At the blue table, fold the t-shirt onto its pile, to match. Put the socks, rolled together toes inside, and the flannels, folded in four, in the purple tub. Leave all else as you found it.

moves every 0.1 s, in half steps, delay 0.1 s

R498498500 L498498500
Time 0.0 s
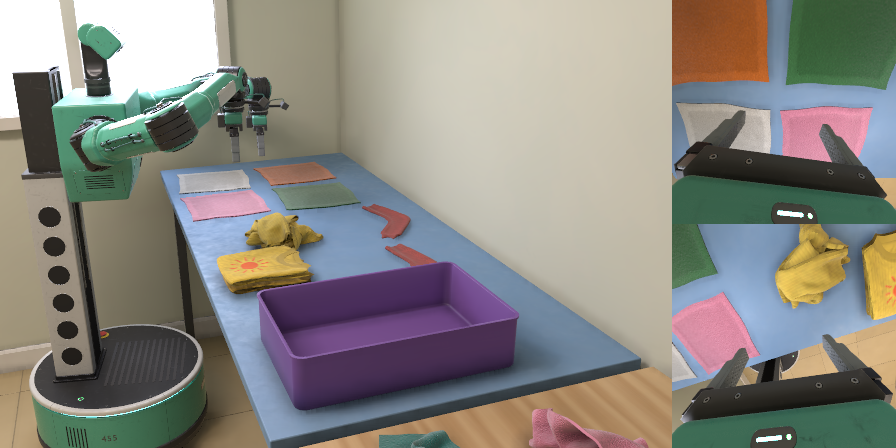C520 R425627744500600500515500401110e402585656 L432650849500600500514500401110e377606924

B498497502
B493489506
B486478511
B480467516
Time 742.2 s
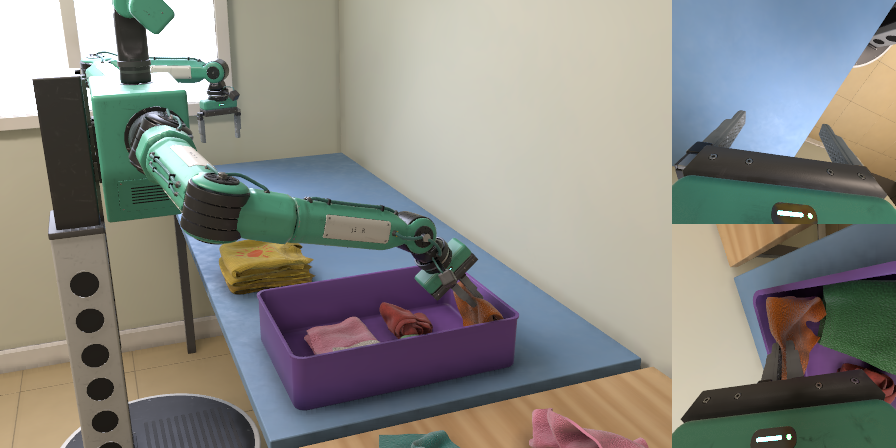C520 R565657565562575522429566475008e448590519 L405630810500600500416500446110e311574812

R472508489
R471506491
R473504492
R475502492
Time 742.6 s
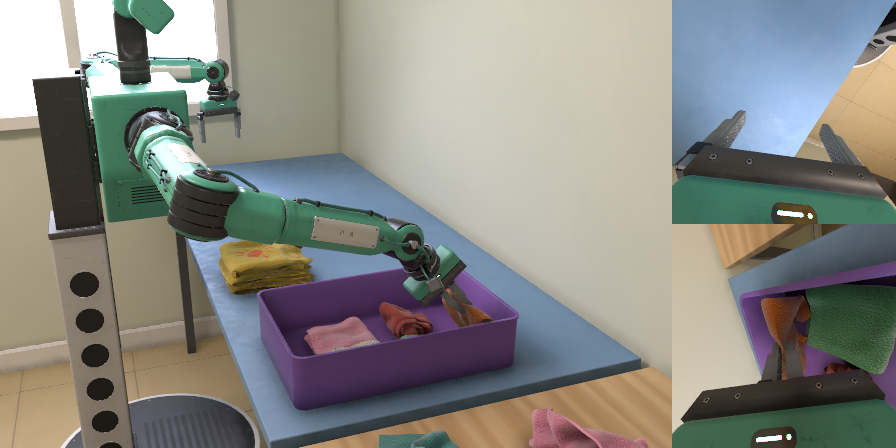C520 R559659563562575522429566475008e444588518 L405630810500600500416500446110e311574812

R479500493
R486498497
hold
hold
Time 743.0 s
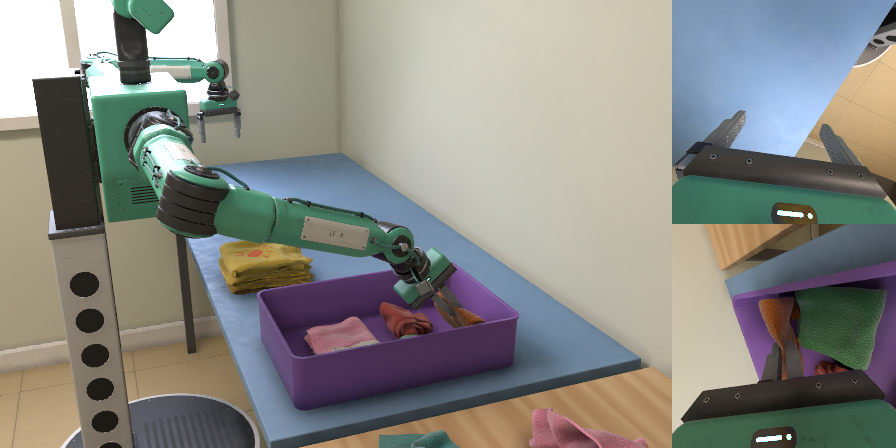C520 R556659562562575522429566475008e442586517 L405630810500600500416500446110e311574812

hold
hold
hold
R500496502
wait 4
R490500498
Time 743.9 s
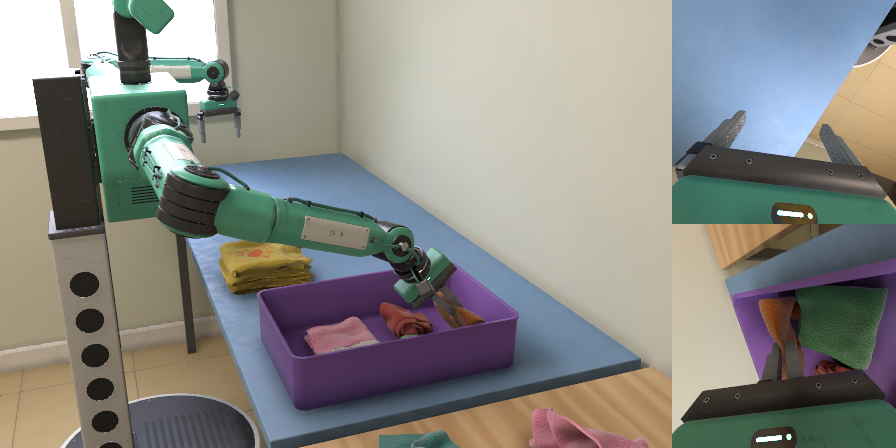C520 R556659563562575522429566475008e442586517 L405630810500600500416500446110e311574812

R481504493
R476506490
R474508490500502500500
R474514490500502502500
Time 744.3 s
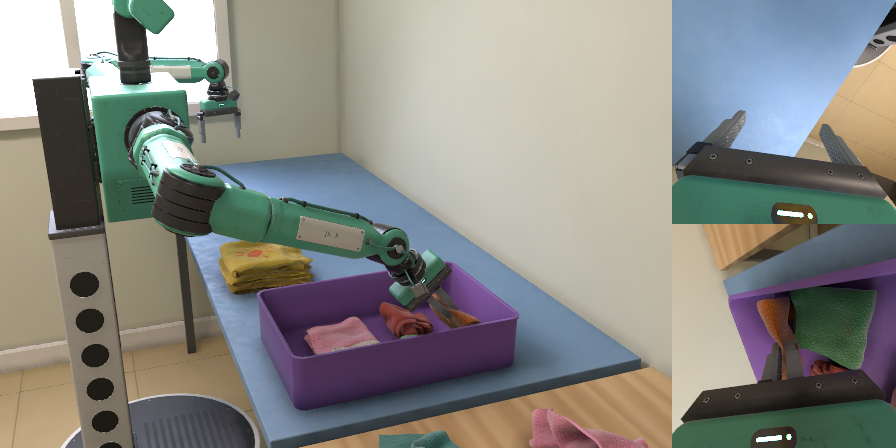C520 R552660561562575522429566475008e439585516 L405630810500600500416500446110e311574812

R472516489500500502500e485500494
R472518489 Le502498500
R473518492500500500500
R473520492500500502500
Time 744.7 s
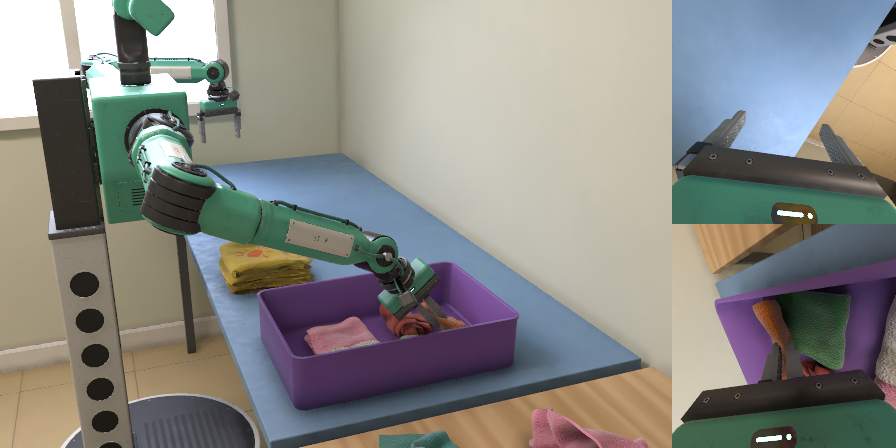C520 R547665559561576521428565475008e436583515 L405630811500600500416500445110e311573812

R475524492
R479522493
R481522493500500500500
R484520496500500502500
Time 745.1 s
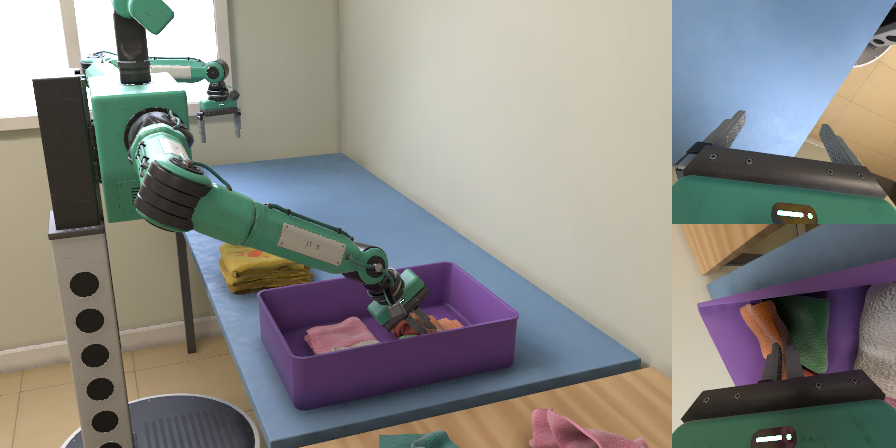C520 R542670557560577521427564475008e435582514 L405630810500600500416500446110e311574812

R488516497
R492508498
Re499508498
hold
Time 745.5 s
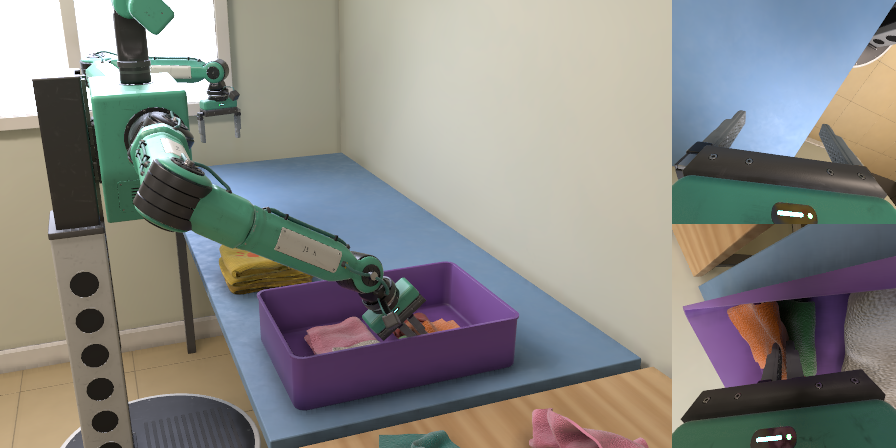C520 R540673557560578521427563475008e434583514 L405630810500600500416500446110e311574812

hold
hold
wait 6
R498496500500500500512
R498494500500500500532
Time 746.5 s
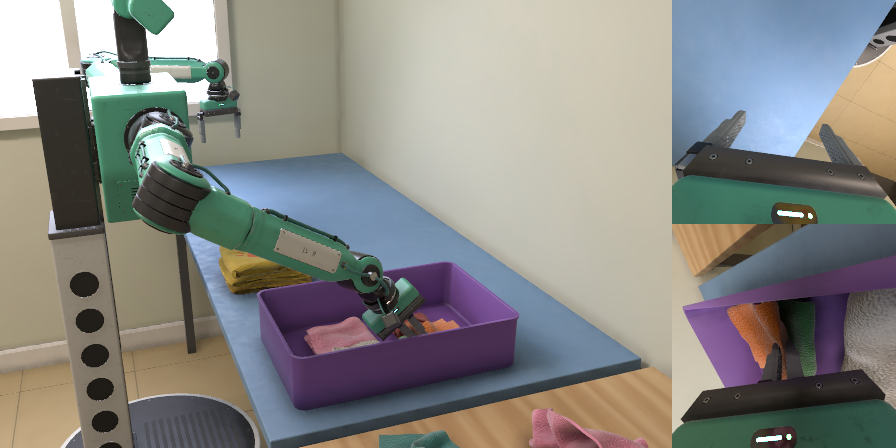C520 R540673557560578521427563475008e434583514 L405630810500600500416500446110e311574812

R498492500
R500492500
R500494500
R498494500500500500500
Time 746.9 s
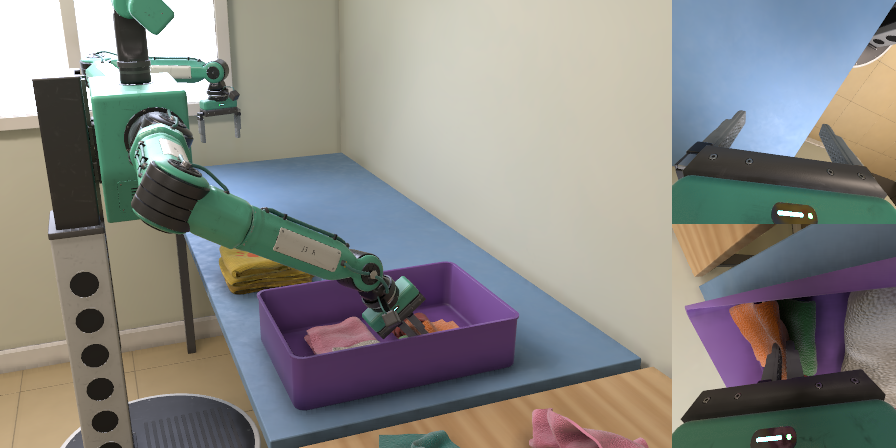C520 R540672557559578521427563475009e434583514 L405630810500600500416500446110e311574812

R492492498496500509500
R484488496494500517500
R481484495493500521500
R483476494493500521500
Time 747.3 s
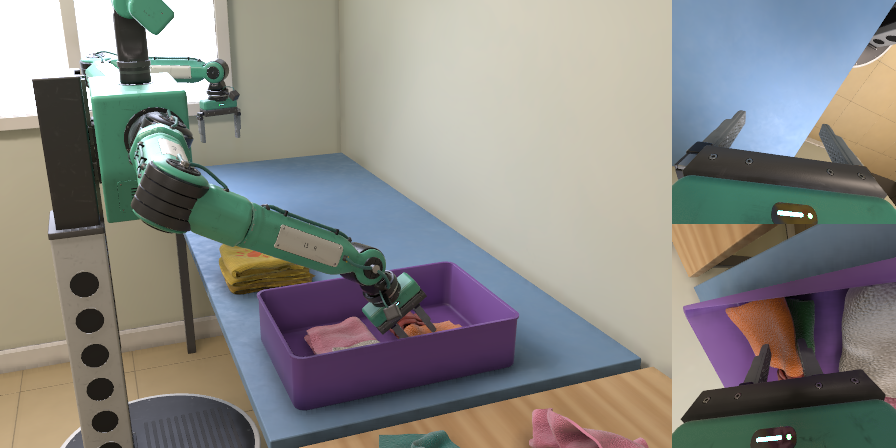C520 R538670556553583518421556473040e433583514 L405630810500600500416500446110e311574812

R483468494493500521500
R483460494492500523500
R481452495492500523500
R482450496493500521500
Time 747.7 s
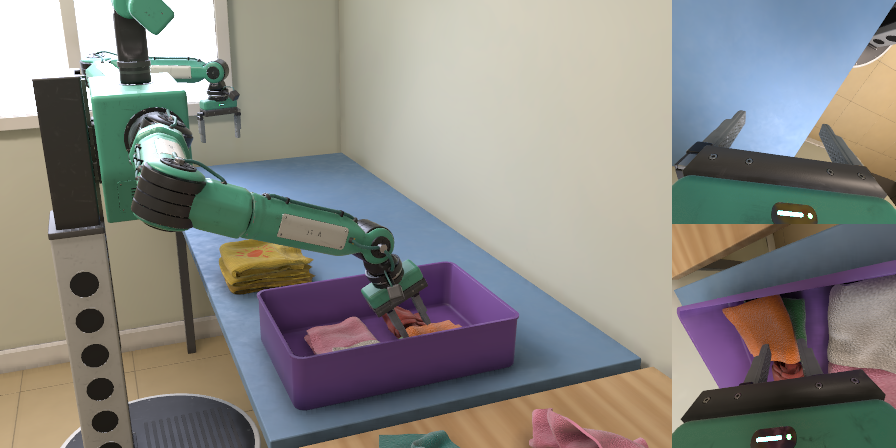C520 R535663555538592513413540470040e433582514 L405630810500600500416500446110e311574812

R488466497
R496488499499500504500
hold
hold
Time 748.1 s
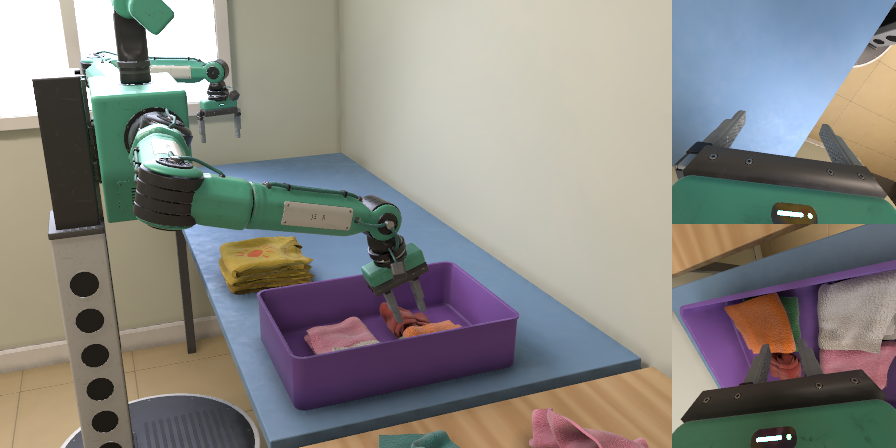C520 R533657554531594511411533469040e434582514 L405630810500600500416500446110e311574812

hold
hold
R507496504501508502500
R519492507501514506500
R526490510500518508500
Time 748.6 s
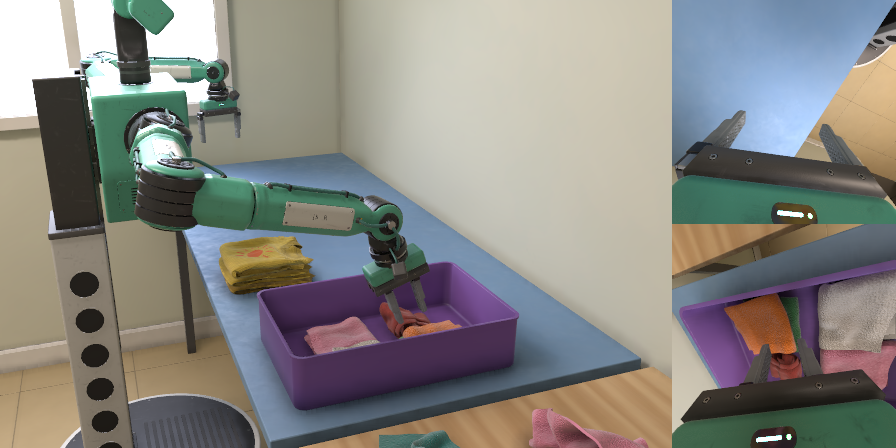C520 R534657555530595510409532473040e436584515 L404630810500600500416500446110e311574812

R531490509502522511500
R534492512504524511500
R536490513504526511500
R538492513501528513500
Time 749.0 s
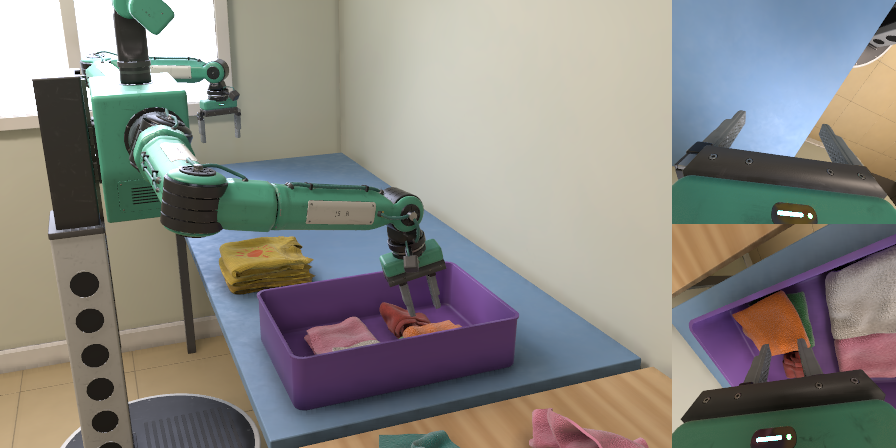C520 R542656557524597508404524489040e446588519 L405630810500600500416500446110e311574812

R540494514501530513500
R542496512503532515500
R543496510503534515500
R540498512499534514500
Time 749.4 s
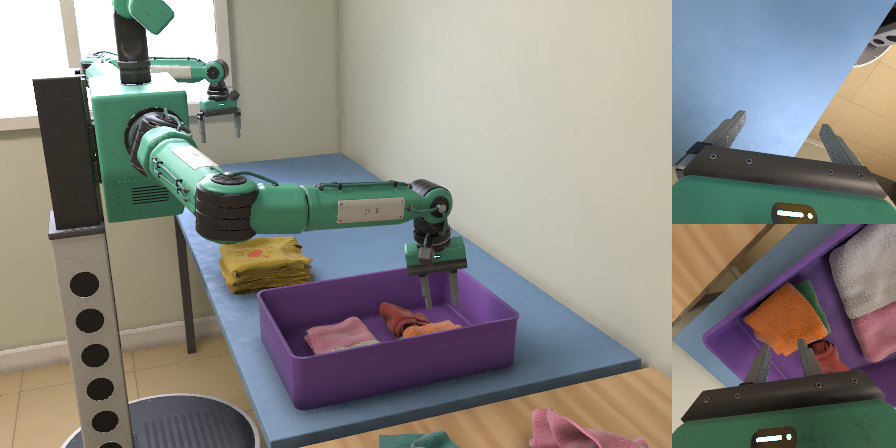C520 R551655560514599505402513513040e459593526 L405630810500600500416500446110e311574812

R538500511495532513500e563514544
R539502509495532513500e559508545
R537504507495532513500
R534506504495530513500
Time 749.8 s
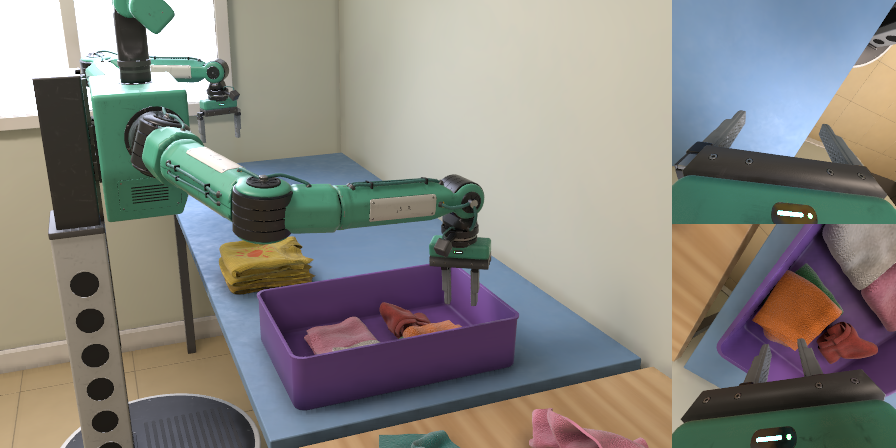C520 R560656562504600500407503537040e472596535 L405630810500600500416500446110e311573812

R532508504495526511500
R528508503496524509500
R526508502496522509500
R522506501496520507500
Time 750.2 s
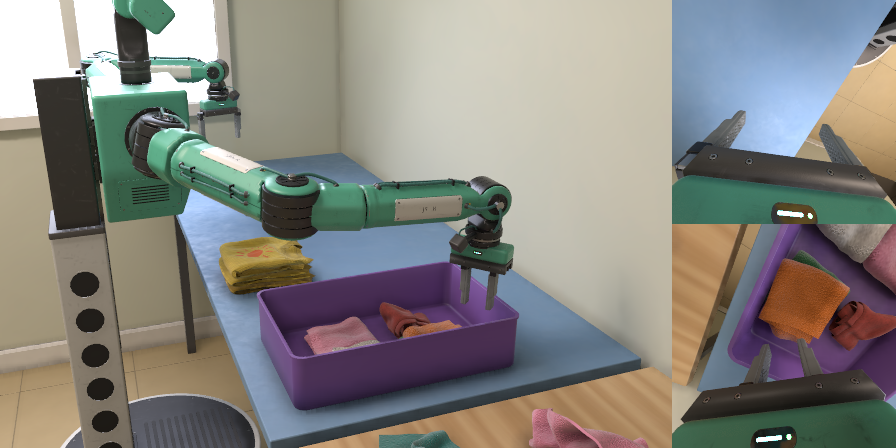C520 R568658563495600497417497555040e482598545 L405630810500600500416500446110e311573812

R516506502499516506500
R508502500499510504500
hold
hold
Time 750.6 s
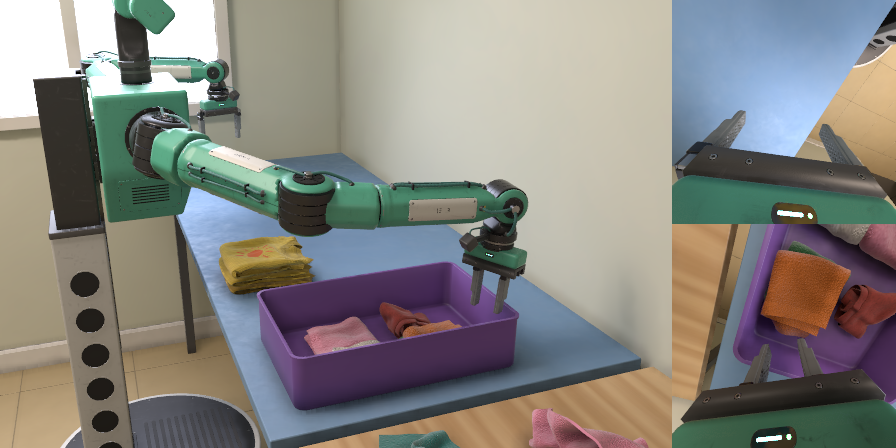C520 R571659563490599497423494563040e485599550 L405630811500600500416500446110e311573812

hold
R498500500499504496500
R499502498496508493503
R499504496494512490500
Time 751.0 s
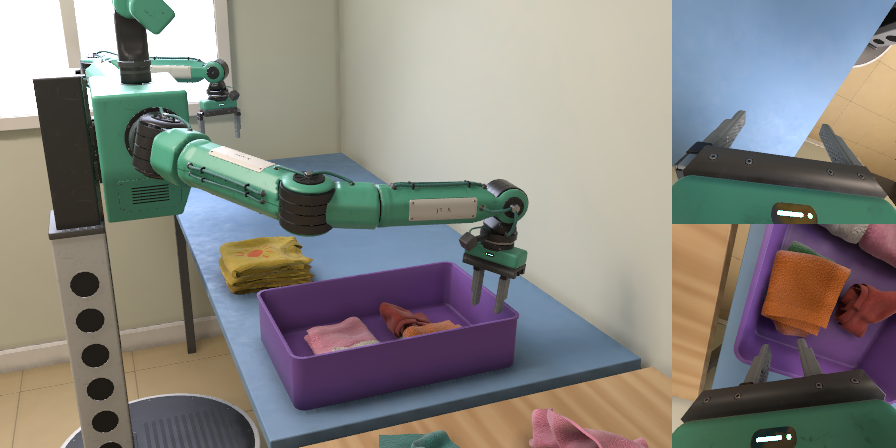C520 R571659563492600496424496565042e484599549 L405630811500600500416500446110e311573812

R499506496495516488500
R499510496493518488500
R499514496493518488503
R499520496493520486500
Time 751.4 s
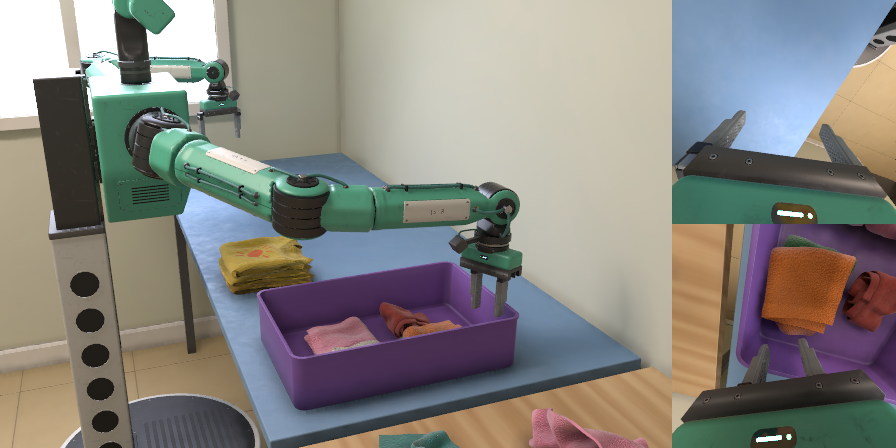C520 R571661562499600491432506573046e482599545 L405630810500600500416500446110e311573812

R499524496493520486500
R499528496495518488500
R497532495496516491500
R499534496498516493500
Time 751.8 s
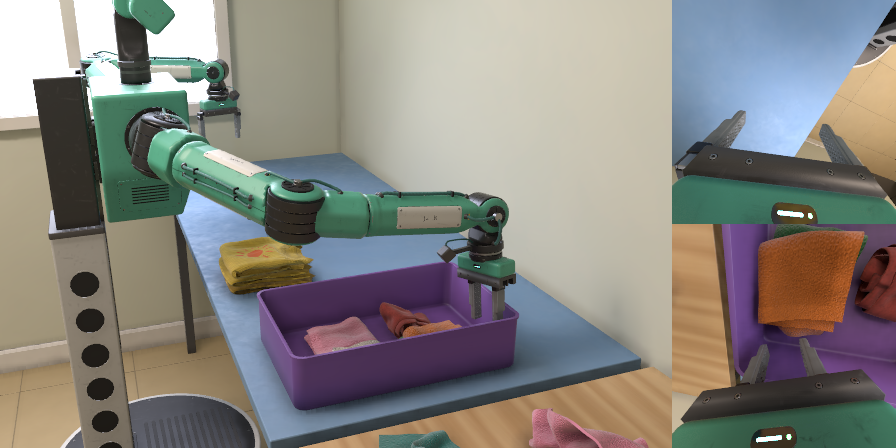C520 R571667561507599486445515582046e479602543 L405630811500600500416500446110e311573812

R499534498499514494500
R499522498
hold
hold
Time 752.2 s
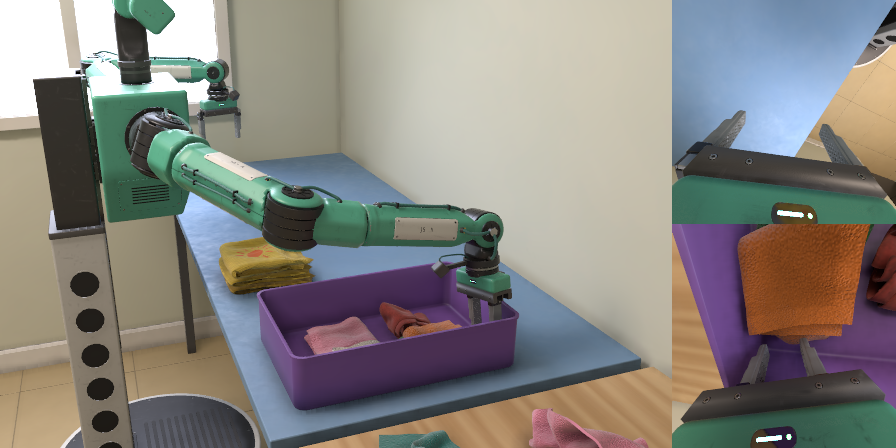C520 R572673560509598485452517586046e479603543 L405630810500600500416500446110e311573812

hold
R498500501
R498506500
R498510500500498500500e507500506
R498510500e507500506
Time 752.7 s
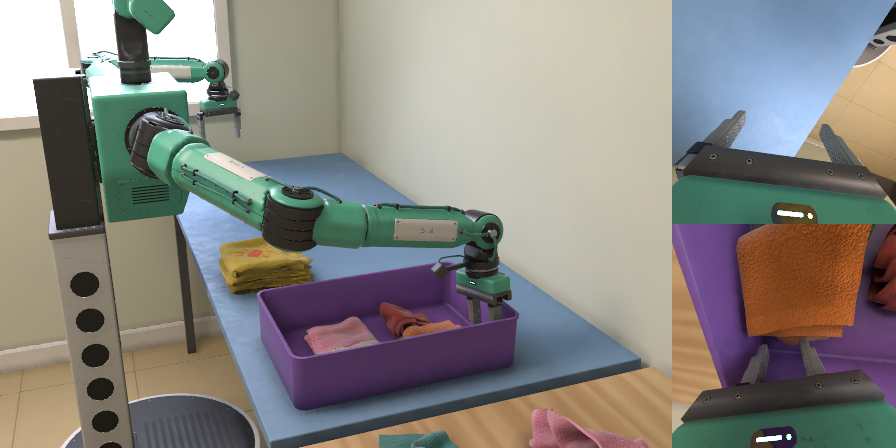C520 R571674560509598485451517586046e479603544 L405630811500600500416500446110e311573812

R498508500498498500500e507502506
R498510500
R498508501500498500500
R498508500
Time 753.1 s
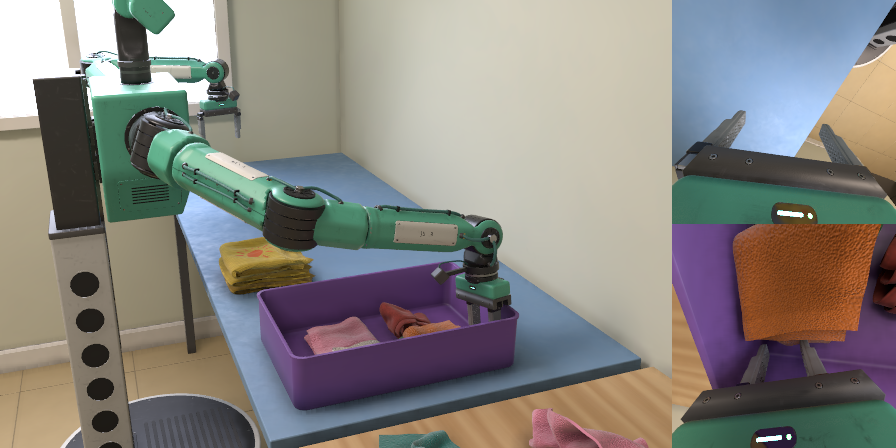C520 R571677561509598484450518585046e479604544 L405630811500600500416500446110e311573812

R498510500500496500500
R498510501
R498510501500498500500
R498506500
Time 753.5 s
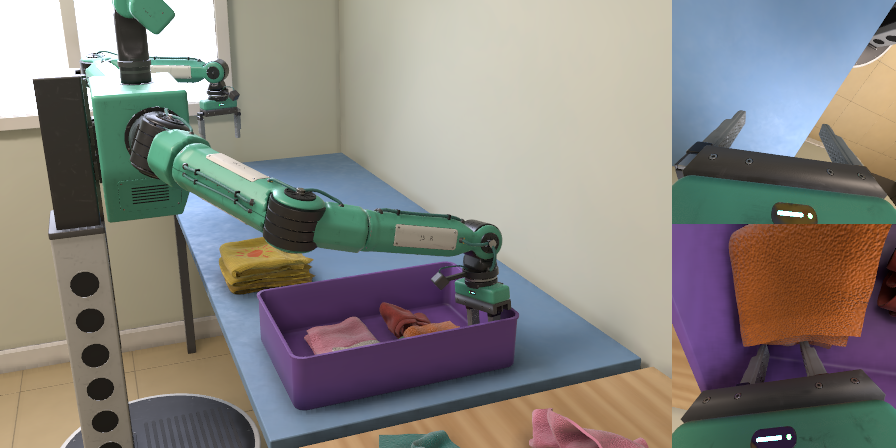C520 R571679561509598485448518584046e480605544 L405630810500600500416500446110e311573812

R498502500
R498500500
hold
hold
R498498500500500500493
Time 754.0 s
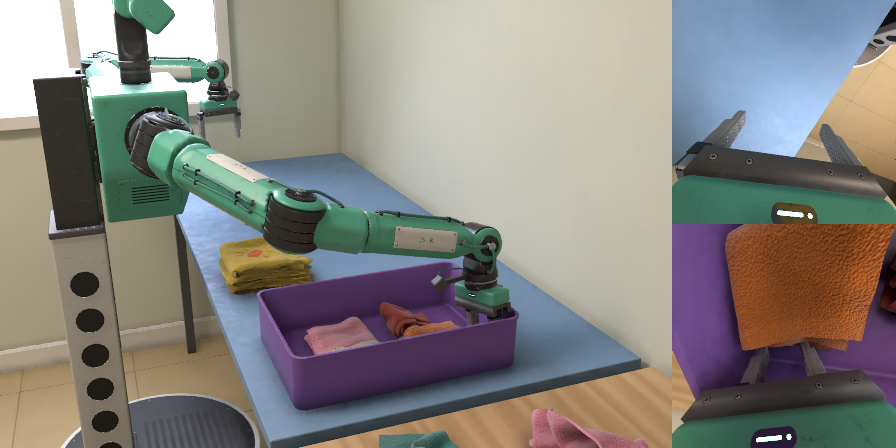C520 R571680561509598485448518584046e480605544 L405630811500600500416500446110e311573812

hold
hold
hold
R500498500500500500492
hold
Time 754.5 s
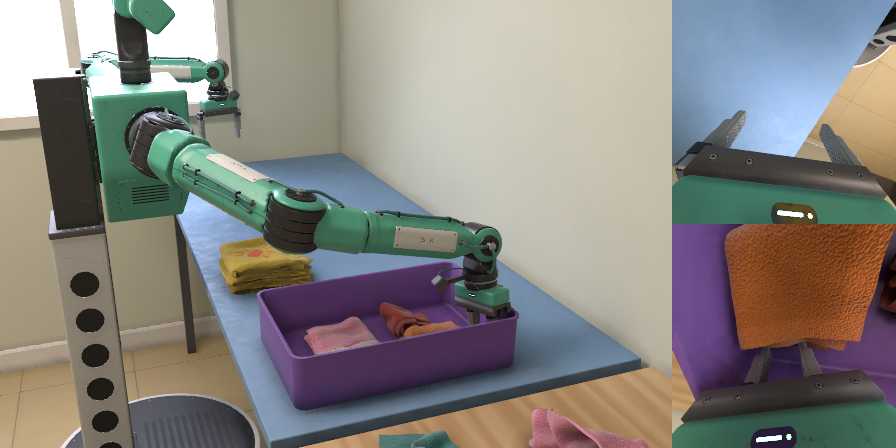C520 R571680561509598485448518584031e480605545 L405630811500600500416500446110e311573812

hold
R498498500500500500492
hold
hold
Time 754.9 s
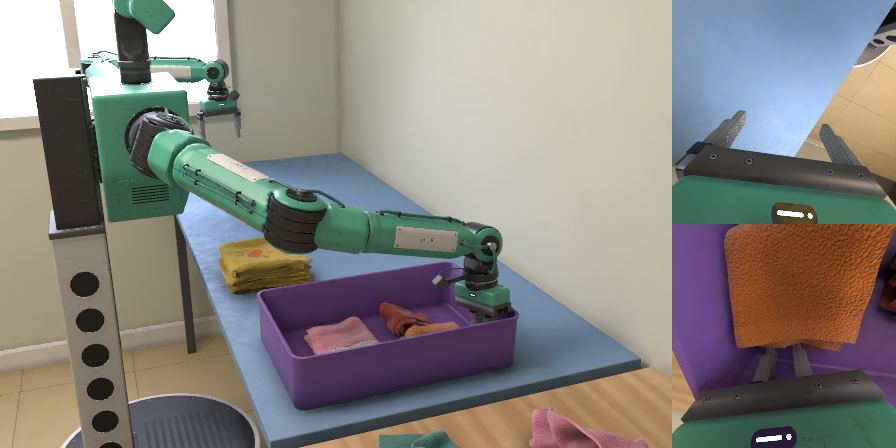C520 R571680561509598485448517584023e480605545 L405630811500600500416500446110e311573812

hold
R499498498500500500490
R499498498500500500490
R498498500
R498498500500498500495
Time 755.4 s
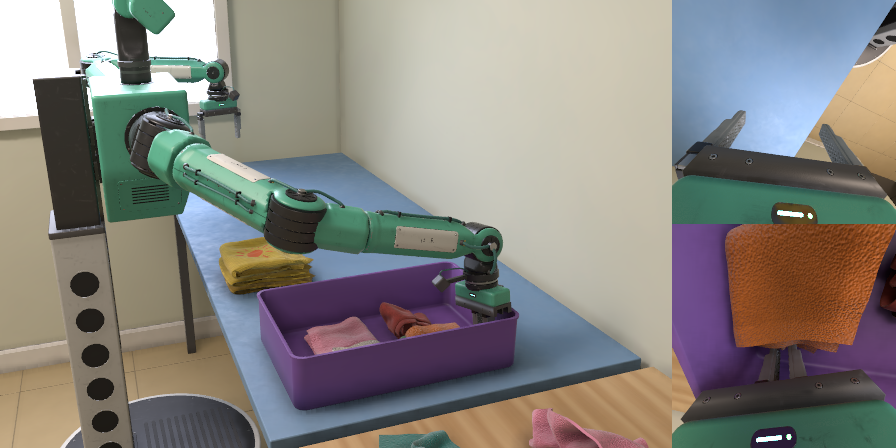C520 R571680560508598485448517584013e480605545 L405630811500600500416500446110e311573812

hold
hold
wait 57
R498496501
R498492501
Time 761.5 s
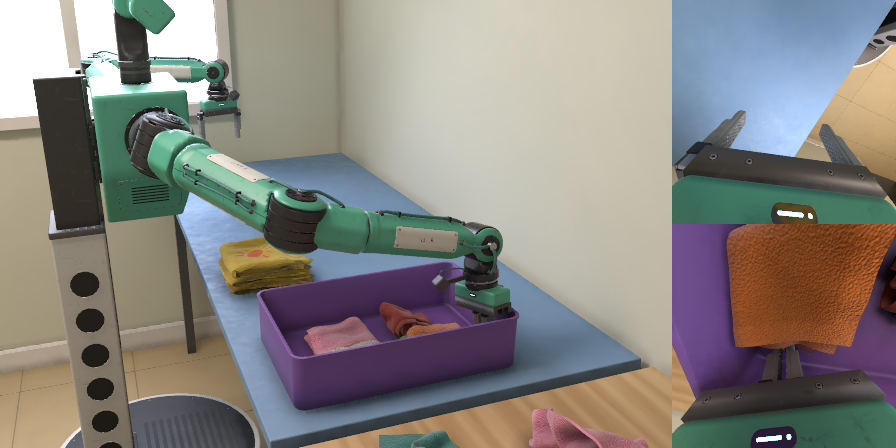C520 R571680561508598485447517583007e480605545 L405630811500600500416500446110e311573812

R498488500
R496486499500502498500
R496484501
R498482501
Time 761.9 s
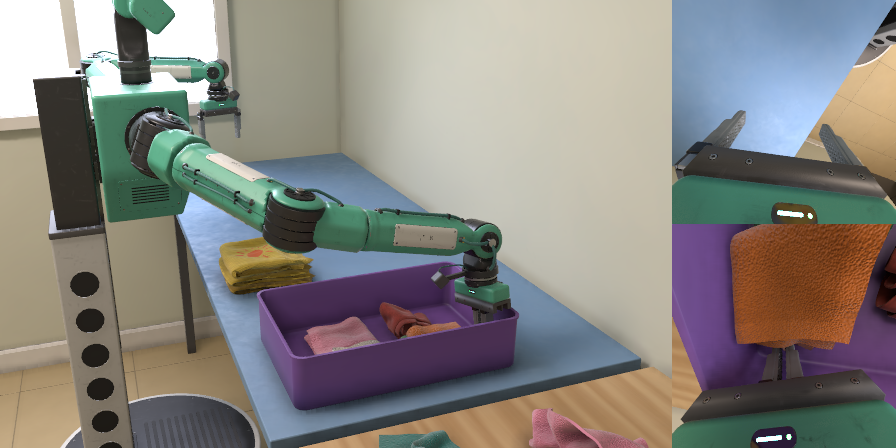C520 R571678561509598485448518584007e479604544 L405630810500600500416500446110e311573812

R498482501500500500495
R496482501
R496484499
R498486500
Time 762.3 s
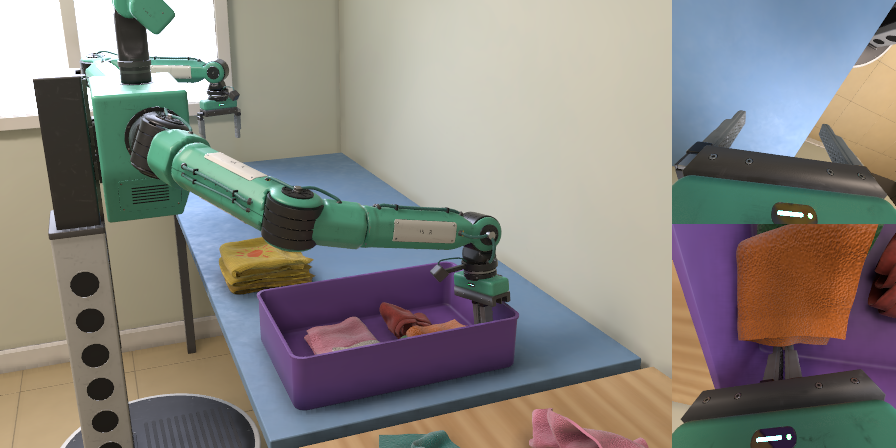C520 R571674561509598485448518584005e479603543 L405630811500600500416500446110e311573812

R498488501
R496490501
hold
R498496500
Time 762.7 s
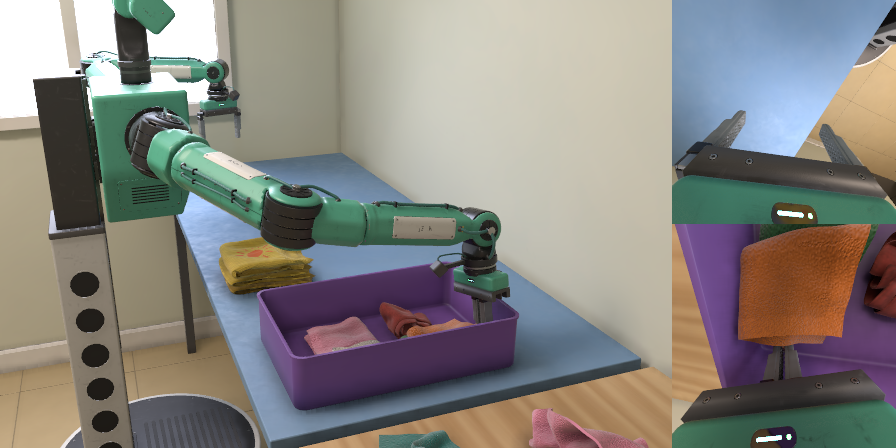C520 R570673561509598485448518584005e478603542 L405630811500600500416500446110e311573812

hold
hold
R498494500
R496490501
R494486501500498500500
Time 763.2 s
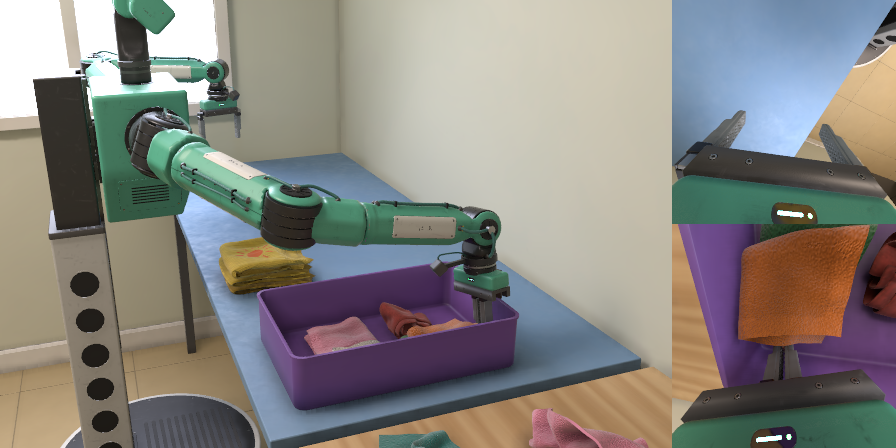C520 R570672561509598485448518584005e478602542 L405630811500600500416500446110e311573812

R494482501
R493480502502498500500
R491482502502498500500
R492482500500498500500
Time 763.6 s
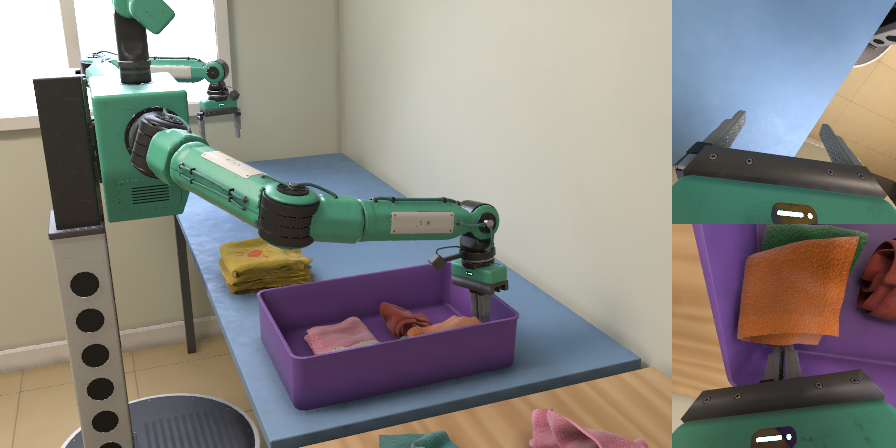C520 R569668562509599486446517583005e477601541 L405630811500600500416500446110e311573812

R494482501500498500500
R494484501500498500500
R494490501500498500500
R496494501
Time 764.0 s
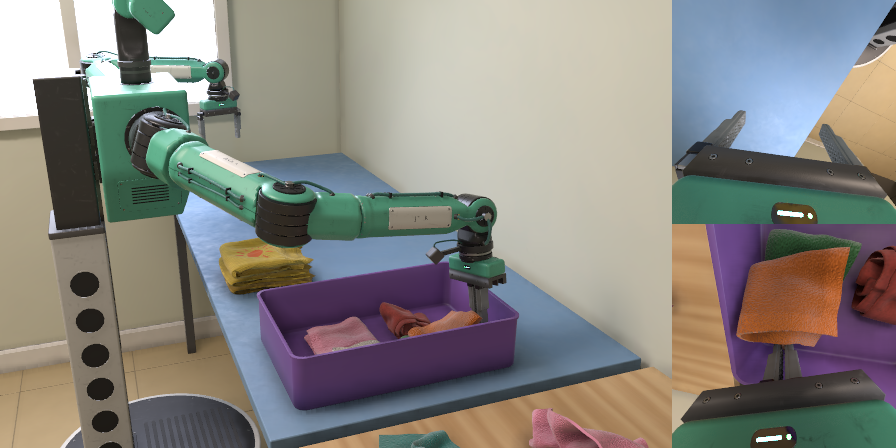C520 R568665562510598485445517582005e476600540 L405630811500600500416500446110e311573812

hold
hold
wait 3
R498496500497496497500
R498496500491494496500
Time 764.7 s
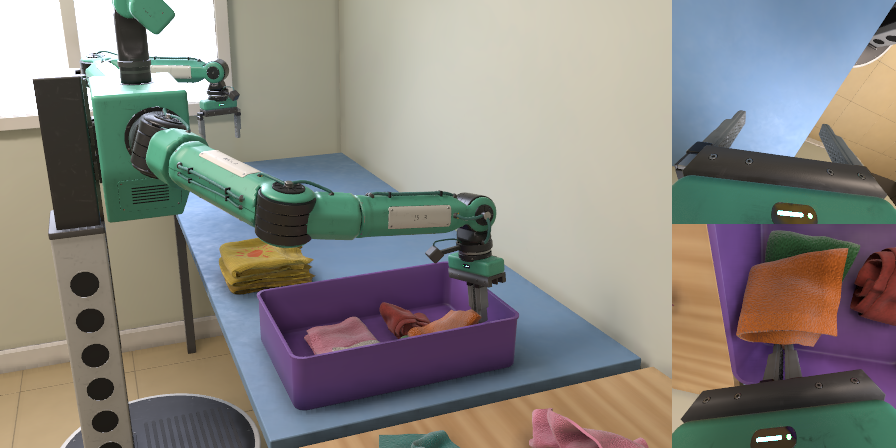C520 R568665562510598485445518582005e476600539 L405630810500600500416500446110e311573812

R499496498489494495500
R500494498485494494500
R499494498483492492500
R499494498481490491500
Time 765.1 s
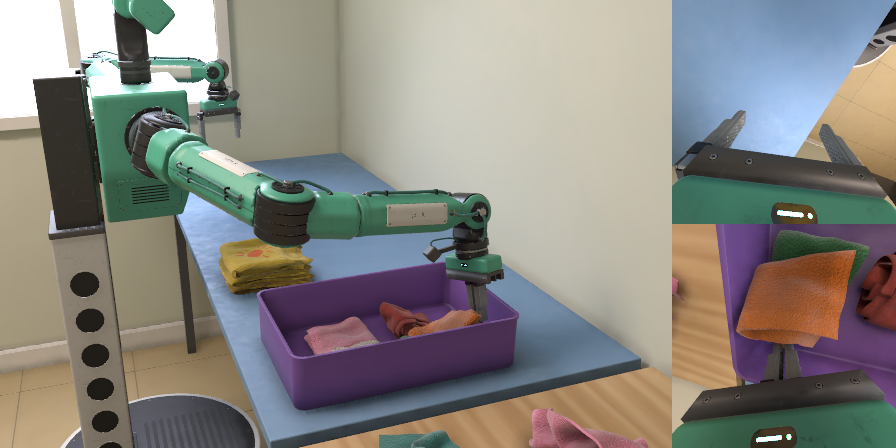C520 R568665562515596476442528576005e475600539 L405630810500600500416500446110e311573812

R499496498480490491500e496512499
R499496498480490491500
R499496498479490493500e496520501
R499494498479490493500e497526503
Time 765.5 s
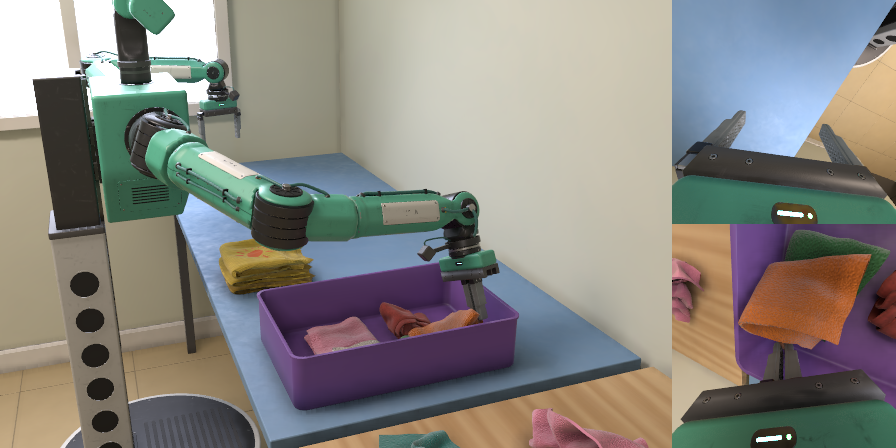C520 R568664561523590464439542567004e474602538 L405630811500600500416500446110e311573812

R499496498480490491500
R499494498481492491500e498516501
R499494498483492492500
R499496498483492494500
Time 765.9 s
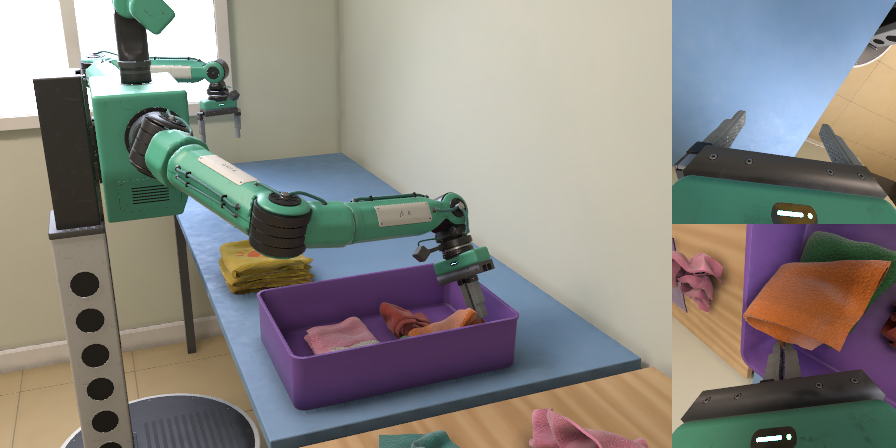C520 R568663561531583453437555555004e473606538 L405630811500600500416500446110e311573812

R499496498485494494500e498510501
R498498500489494495500
hold
hold
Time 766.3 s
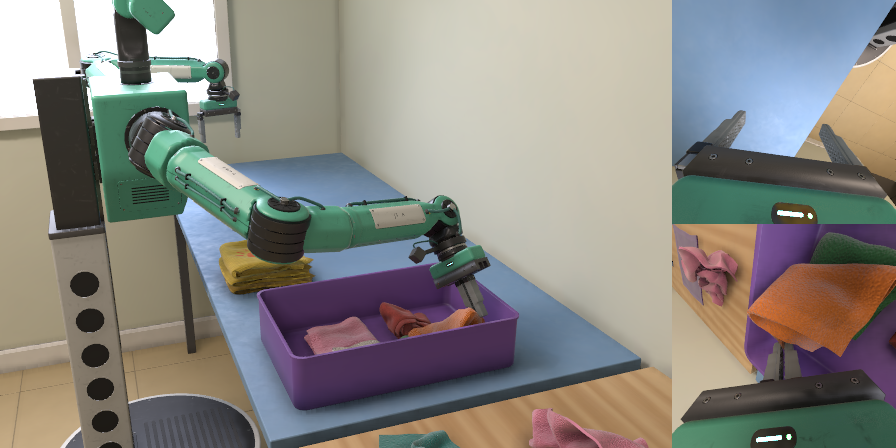C520 R568663561536577447437562547004e473607538 L405630811500600500416500446110e311573812

hold
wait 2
R501502504502500500500
R502510509503500503500
R504516511503502505500
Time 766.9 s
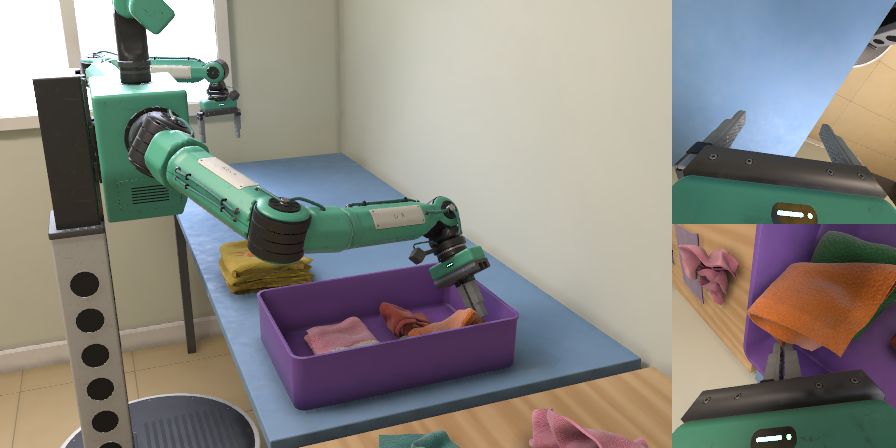C520 R569664562535578448436561548004e474608539 L405630811500600500416500446110e311573812

R503516513505502505500
R503516513505500505500
R504516511507500506500
R504512511506500508500
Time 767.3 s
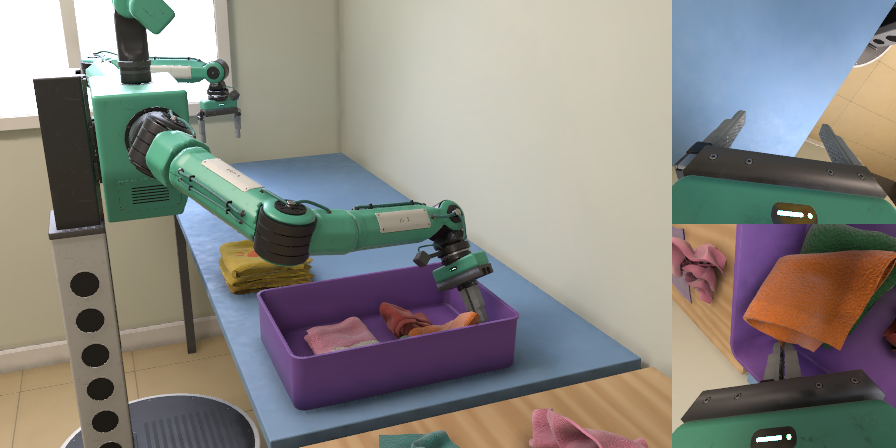C520 R570668564531581451434556551004e476610542 L405630811500600500416500446110e311573812

R502508509506502508500
R501504506509502506500
R499502504511502505500
R498500501513504505500
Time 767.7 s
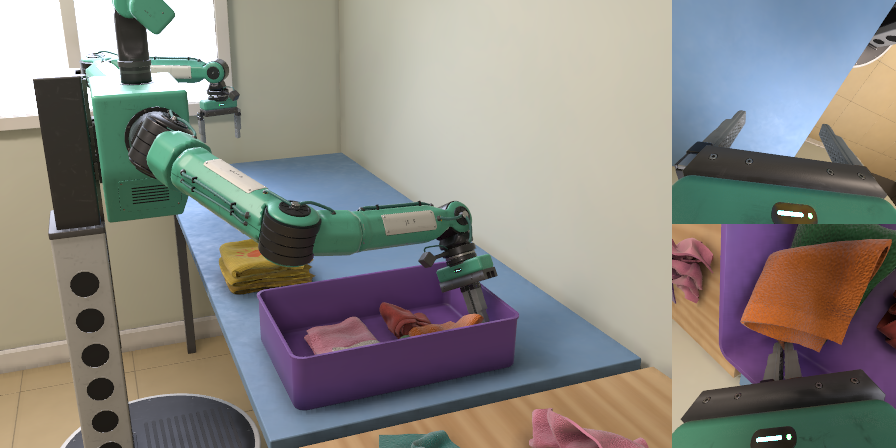C520 R571670566527586456432549555004e477610543 L405630811500600500416500446110e311573812

R498500501511504505500
R500500502511504507500
R499500504513504507500
R498500501513502505500
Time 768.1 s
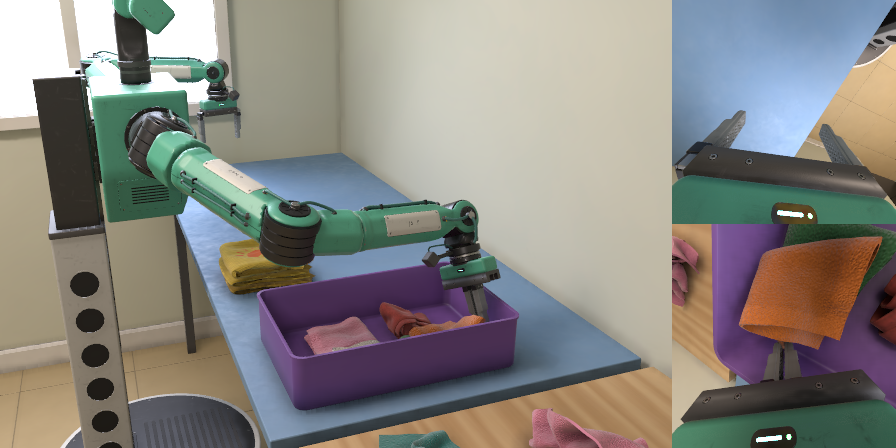C520 R571670567521590463432541561004e478611544 L405630811500600500416500446110e311573812

R498498500511502505500
R498498500511504505500
R500500502511504505500
R498500501511504507500
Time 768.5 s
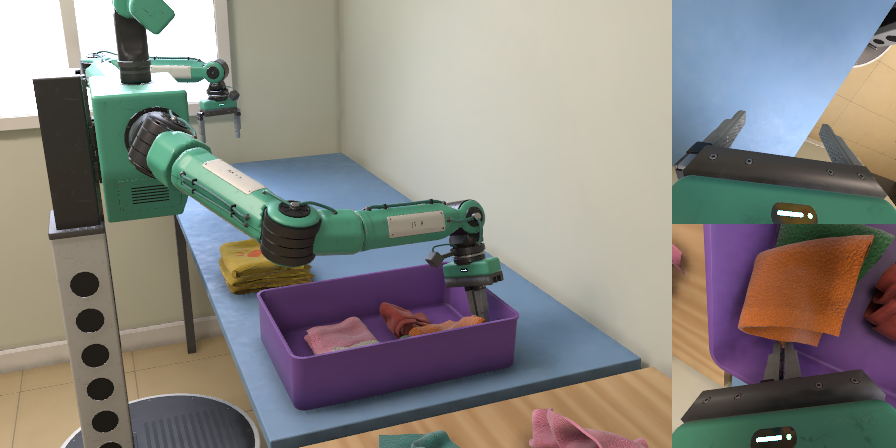C520 R571670567517594470432533566004e478611544 L405630811500600500416500446110e311573812

R498498501511504507500
R498498500511504505500
R498498500509502504500
R498498500509502504500
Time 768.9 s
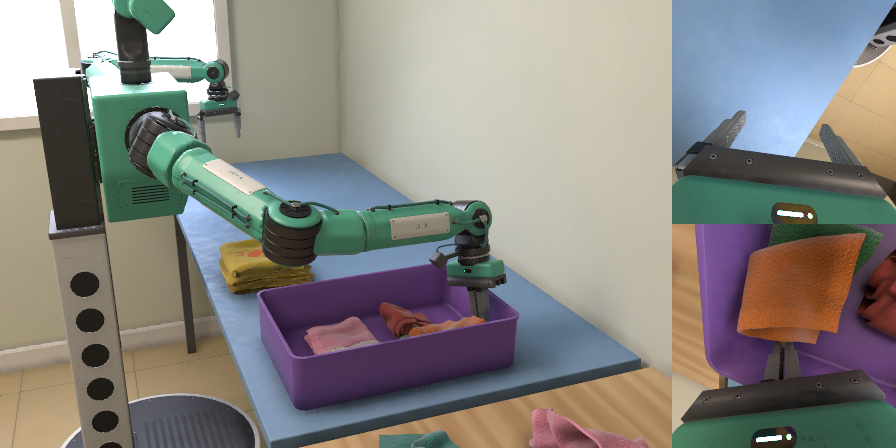C520 R571670567513596477433525569004e478611545 L405630811500600500416500446110e311573812

R498498501509502504500
R498498500507502504500
R498498500507504504500
hold
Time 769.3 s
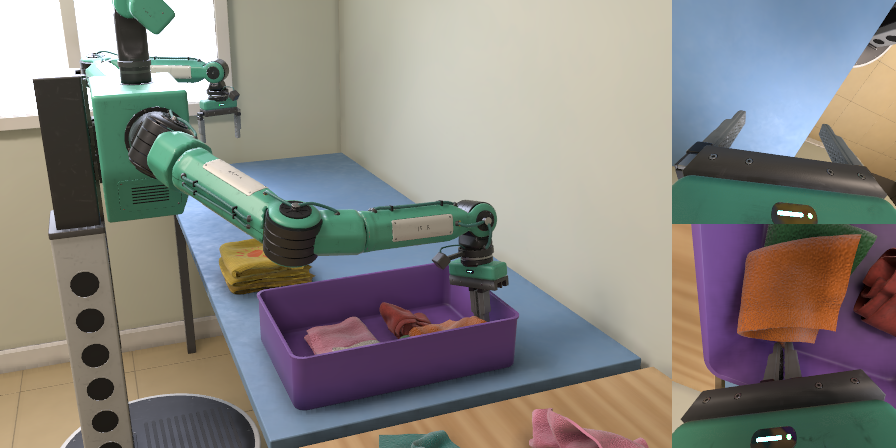C520 R571670567509598483434519572004e479611545 L405630811500600500416500446110e311573812

R498498501506502501500
hold
hold
hold
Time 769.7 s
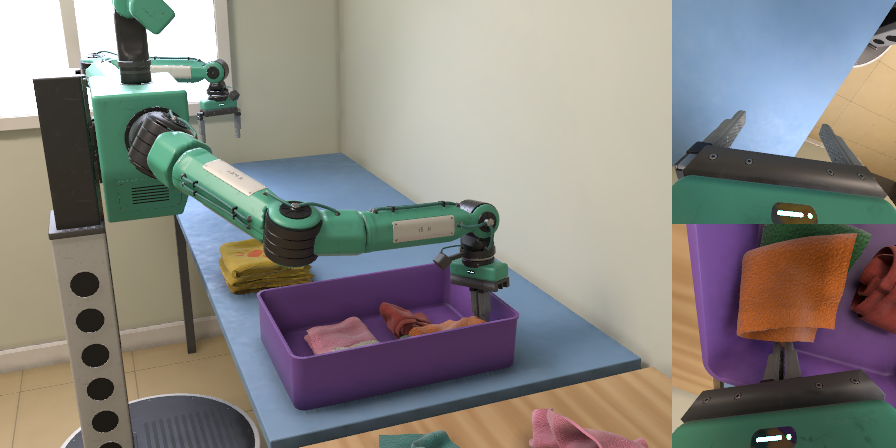C520 R571670567509598485434517573004e478611545 L405630811500600500416500446110e311573812

hold
R498498500505500503500
R498498500509502504500
R500498500513504507500
R500500500515504508500
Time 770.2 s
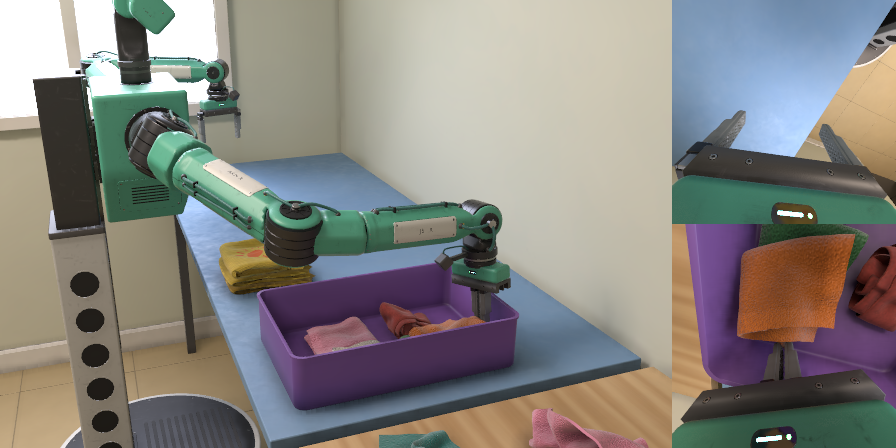C520 R571670567505599490435511575004e479611546 L405630811500600500416500446110e311573812

R500500500515504508500
R498500500517504508500
R498500500519504509500
R498502500520504511500
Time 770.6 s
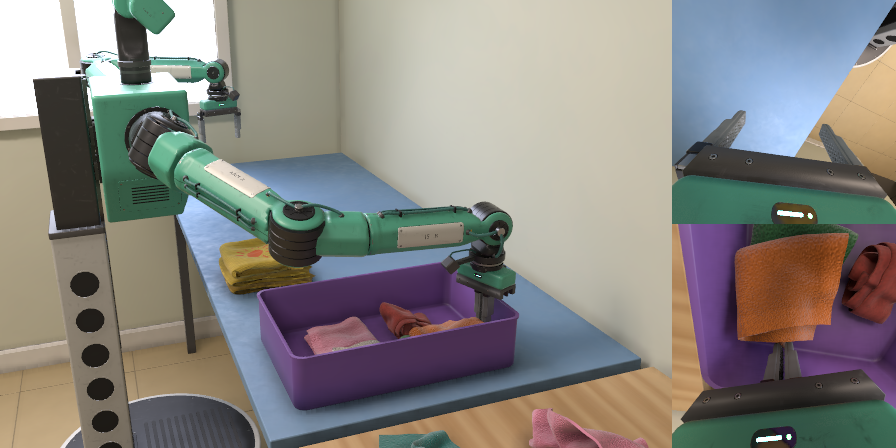C520 R571671567499600503437497578004e481612548 L405630811500600500416500446110e311573812

R498504500520504511500
R499504498517506508500
R500506498503504503500
R500508498493502496500
